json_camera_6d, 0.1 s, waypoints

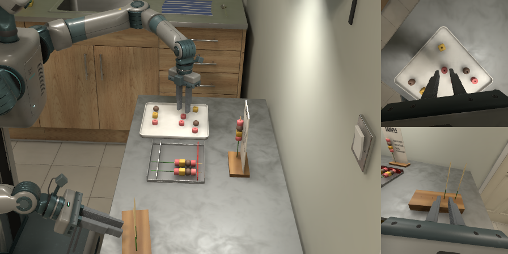R -200 279 1324, 88 37 29, 7 52 -85, 24. L -29 -77 1980, -3 86 52, 79 33 -51, 32. Base. Camera 1005, 3 -86 -51
{"right": {"position": [-0.200, 0.279, 1.324], "rotation": [0.465, -0.773, -0.432, 0.069, 0.518, -0.853], "gripper": 0.024}, "left": {"position": [-0.029, -0.077, 1.980], "rotation": [0.612, -0.394, 0.686, 0.791, 0.334, -0.513], "gripper": 0.032}, "base": [0.000, 0.000, 0.000]}

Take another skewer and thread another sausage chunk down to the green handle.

{"right": {"position": [-0.155, 0.289, 1.333], "rotation": [0.479, -0.766, -0.429, 0.067, 0.519, -0.852], "gripper": 0.024}, "left": {"position": [-0.029, -0.049, 1.997], "rotation": [0.619, -0.388, 0.683, 0.785, 0.342, -0.517], "gripper": 0.032}, "base": [0.000, 0.001, 0.000]}
